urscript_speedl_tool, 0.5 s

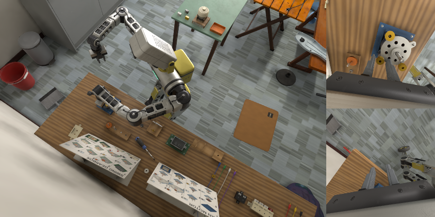R -419 1233 870, 0 100 0, 91 0 41, 30. L -363 1293 544, 0 100 0, 46 0 89, 30. Base. Camera 1394, 3 93 37, 100 -3 0

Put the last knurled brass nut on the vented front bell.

speedl(in_tool([0.000, 0.000, 0.000, 0.00, 0.00, 0.00]), a=5) # right
rq_move(185) # right
speedl(in_tool([-0.139, -0.013, -0.060, 0.00, -0.01, -0.48]), a=5) # left
rq_move(186) # left
set_base([0.000, 0.000, 0.000])
